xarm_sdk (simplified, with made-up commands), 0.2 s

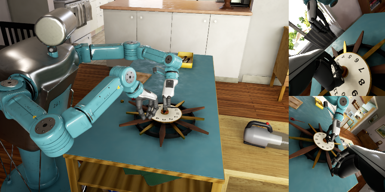R 618 -101 143, 0 0 -100, 71 70 0, 7, tips 15 36 124, 24 58 125, 6 57 125. L 673 98 70, 0 0 -100, -7 100 0, 6, tips 19 -32 106, 18 -61 108, 6 -44 63. Base. Camera 772 -893 655, -18 87 -47, 98 21 1
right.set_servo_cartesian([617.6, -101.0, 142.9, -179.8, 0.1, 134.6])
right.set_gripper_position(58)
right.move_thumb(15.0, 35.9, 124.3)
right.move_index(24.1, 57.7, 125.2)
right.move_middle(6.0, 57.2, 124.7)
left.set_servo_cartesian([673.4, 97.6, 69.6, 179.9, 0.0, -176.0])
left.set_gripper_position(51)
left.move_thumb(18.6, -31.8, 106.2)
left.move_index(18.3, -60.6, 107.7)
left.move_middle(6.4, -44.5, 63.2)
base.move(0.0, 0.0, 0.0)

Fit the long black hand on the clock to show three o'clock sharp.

right.set_servo_cartesian([617.7, -100.9, 142.7, -179.8, 0.1, 134.6])
right.set_gripper_position(56)
right.move_thumb(15.0, 36.0, 123.8)
right.move_index(24.2, 57.9, 125.3)
right.move_middle(5.9, 57.4, 124.8)
left.set_servo_cartesian([673.4, 97.6, 70.1, 179.9, 0.0, -176.0])
left.set_gripper_position(0)
left.move_thumb(18.6, -37.3, 104.2)
left.move_index(19.8, -54.1, 104.7)
left.move_middle(6.5, -44.6, 63.2)
